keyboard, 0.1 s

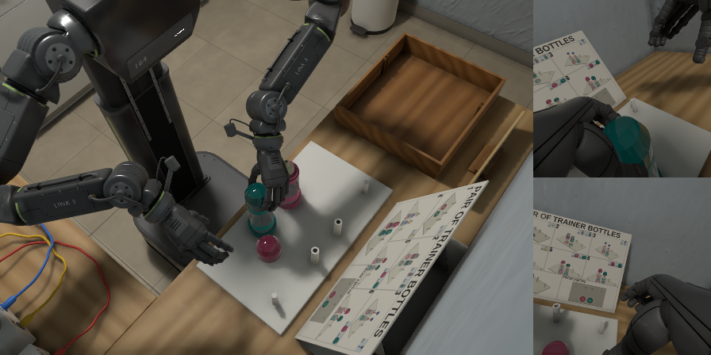R -155 854 393, 46 87 16, 56 -14 -82, 75, tips 12 -5 105, 18 83 106, 3 83 105, -11 84 103, -23 83 88. L -77 921 515, -35 91 -21, -47 2 88, 50, tips 16 -8 105, 18 -71 105, 4 -71 105, -10 -65 102, -23 -65 92. Base. Camera 1074, -5 85 52, 100 6 0

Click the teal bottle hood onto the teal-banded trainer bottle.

L> r6 x15
